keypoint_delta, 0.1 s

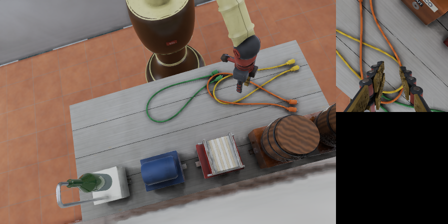R 198 936 389, 11 99 -7, -51 -1 -86, 31. Base. Camera 1119, -13 95 29, 99 14 0

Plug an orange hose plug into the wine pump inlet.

R562512495503499502511499498 B500500500
